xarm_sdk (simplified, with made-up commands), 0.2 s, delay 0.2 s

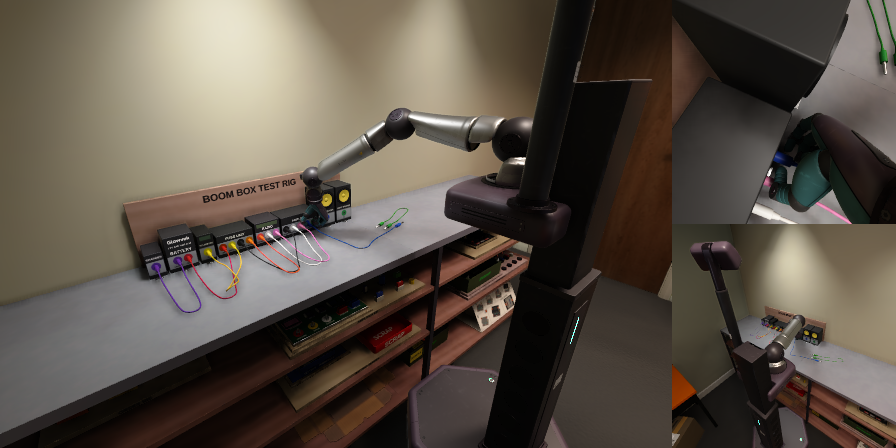R 697 260 29, 30 45 -84, -1 -88 -47, 12, tips 17 27 106, 17 65 108, 7 44 68, -10 41 61, -22 40 54. Base. Camera -318 828 515, 76 -53 -38, -58 -81 -3
arm.set_servo_cartesian([697.4, 259.9, 29.1, -150.7, -15.3, -8.9])
arm.set_gripper_position(107)
arm.move_thumb(17.3, 27.3, 106.5)
arm.move_index(17.5, 65.0, 107.6)
arm.move_middle(6.6, 43.9, 68.1)
arm.move_ring(-9.7, 40.6, 60.7)
arm.move_little(-21.8, 40.2, 53.9)
base.move(0.0, 0.0, 0.0)

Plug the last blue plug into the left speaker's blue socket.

arm.set_servo_cartesian([696.1, 257.7, 34.0, -150.7, -15.3, -8.9])
arm.set_gripper_position(86)
arm.move_thumb(17.8, 29.3, 106.5)
arm.move_index(17.5, 64.1, 107.6)
arm.move_middle(6.6, 43.1, 73.7)
arm.move_ring(-9.6, 40.3, 65.3)
arm.move_little(-21.4, 39.4, 57.7)
